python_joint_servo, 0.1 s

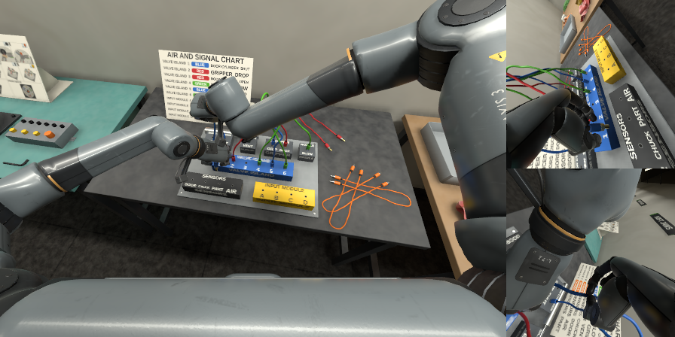R joints 102 32 -111 103 33 -38 51, 586 122 279, 53 -18 -83, 33 94 0, 0, tips 17 36 108, 24 51 109, 6 45 63, -14 42 56. L joints 33 61 -49 104 -114 46 138, 511 129 147, 34 21 -92, -23 96 13, 23, tips 17 -27 124, 25 -66 125, 6 -66 125, -14 -67 121. Torso joints 774. Base. Head 0 57. Camera 120 0 715, 54 0 -84, 0 -100 0
right.servo_j([1.779, 0.567, -1.930, 1.795, 0.575, -0.660, 0.888])
right.gripper.move(0.000)
right.move_thumb(0.017, 0.036, 0.108)
right.move_index(0.024, 0.051, 0.109)
right.move_middle(0.006, 0.045, 0.063)
right.move_ring(-0.014, 0.042, 0.056)
left.servo_j([0.573, 1.066, -0.856, 1.822, -1.993, 0.803, 2.408])
left.gripper.move(0.023)
left.move_thumb(0.017, -0.027, 0.124)
left.move_index(0.025, -0.066, 0.125)
left.move_middle(0.006, -0.066, 0.125)
left.move_ring(-0.014, -0.067, 0.121)
torso.move(0.774)
base.move(0.000, 0.000, 0.000)
head.move(-0.001, 0.999)

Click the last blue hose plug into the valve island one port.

right.move_thumb(0.018, 0.043, 0.105)
right.move_index(0.024, 0.045, 0.105)
right.move_ring(-0.013, 0.042, 0.056)
left.gripper.move(0.022)
left.move_middle(0.006, -0.067, 0.125)
left.move_ring(-0.014, -0.066, 0.121)
